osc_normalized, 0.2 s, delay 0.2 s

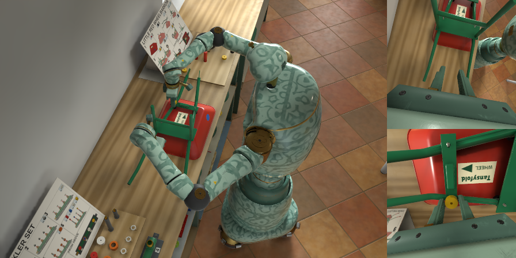R 524 -54 955, -1 0 -100, -19 98 0, 33. L 474 297 1085, 0 -42 -91, -100 0 0, 30. Base. Camera 63 1087 2391, 18 -57 -80, -95 -30 0

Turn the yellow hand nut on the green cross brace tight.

[0.001, 0.000, 0.004, -0.001, -0.002, -0.693, 1.00, 0.000, 0.000, 0.000, 0.000, 0.000, 0.000, 0.45, 0.000, 0.000, 0.000]
